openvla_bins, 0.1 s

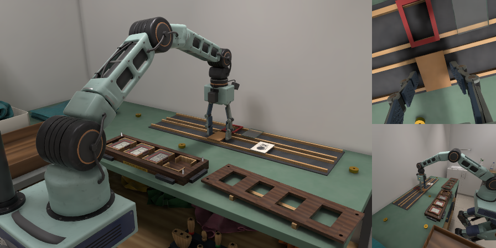R 125 31 1280, 3 94 34, 79 19 -59, 70. Base. Camera 512, -3 -94 -35

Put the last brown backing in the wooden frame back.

128 128 128 128 128 128 93 128 128 128
